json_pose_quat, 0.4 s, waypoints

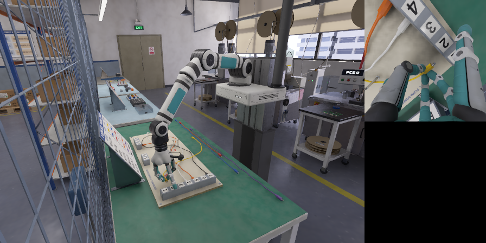R 672 243 861, 0 13 -99, 99 -17 -3, 8, tips 0 -12 145, 98 -32 141, 7 9 145, -7 9 145, -89 -29 145. Base. Camera 883 987 1443, -36 -86 -36, -92 40 -4
{"arm": {"position": [0.672, 0.243, 0.861], "rotation": [0.051, -0.764, -0.642, -0.040], "gripper": 0.008, "thumb": [0.000, -0.012, 0.145], "index": [0.098, -0.032, 0.141], "middle": [0.007, 0.009, 0.145], "ring": [-0.007, 0.009, 0.145], "little": [-0.089, -0.029, 0.145]}, "base": [0.000, 0.000, 0.000]}

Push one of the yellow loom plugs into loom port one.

{"arm": {"position": [0.697, 0.256, 0.841], "rotation": [0.002, -0.758, -0.653, -0.002], "gripper": 0.000, "thumb": [0.000, 0.003, 0.136], "index": [0.099, -0.032, 0.140], "middle": [0.000, -0.003, 0.137], "ring": [0.000, -0.001, 0.138]}}
